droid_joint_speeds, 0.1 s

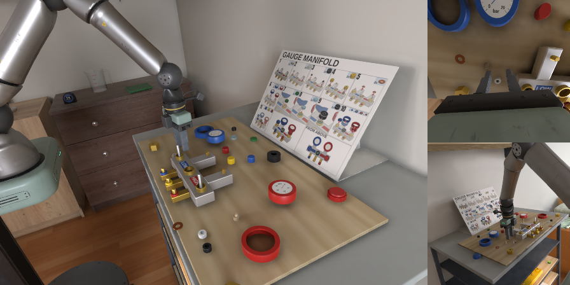R joints -8 38 -27 107 25 41 -43, 527 -114 45, 1 0 -100, 16 -99 0, 33. Torso joints 506. Camera 349 -864 439, 32 83 -46, 91 -41 -11

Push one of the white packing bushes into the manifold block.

[0.00, 0.00, 0.01, 0.04, 0.01, -0.04, -0.01, 0.70, 0.000]
